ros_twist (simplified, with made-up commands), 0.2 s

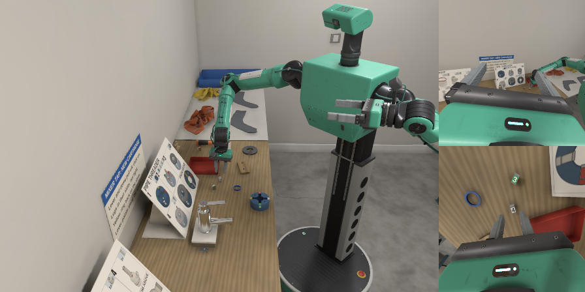R 439 -392 924, 4 -3 -100, 63 -78 5, 34. L 482 241 1491, 42 -91 -7, -91 -41 -7, 110. Base. Camera 1274 736 1899, -51 -69 -51, -79 61 -4

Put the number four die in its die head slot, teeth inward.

right_twist: {linear: {x: 0.014, y: -0.013, z: -0.021}, angular: {x: 0.12, y: 0.13, z: 0.37}}
right_gripper: {position: 0.034}
left_twist: {linear: {x: 0.000, y: 0.000, z: 0.000}, angular: {x: 0.00, y: 0.00, z: 0.00}}
left_gripper: {position: 0.110}
cmd_vel: {linear: {x: 0.000, y: 0.000}, angular: {z: 0.00}}
